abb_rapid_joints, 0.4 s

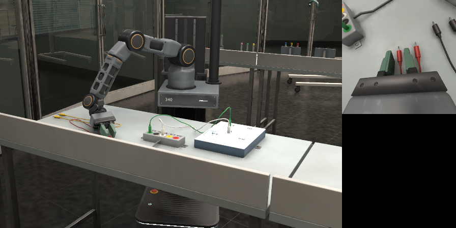R joints 45 66 81 77 63 37, 548 -254 23, 66 56 -50, 65 -76 0, 26. Torso joints 544. Base. Camera 2110 187 598, -95 -11 -29, -12 99 1
MoveAbsJ [44.7,66.4,81.3,77.1,62.5,36.5], vmax, fine, tool0;
g_MoveTo 25.8;
Set_torso [544.3];
Set_base [0.0,0.0,0.0];

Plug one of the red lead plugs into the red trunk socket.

MoveAbsJ [44.7,66.5,81.3,77.1,62.4,36.4], vmax, fine, tool0;
g_MoveTo 0.0;
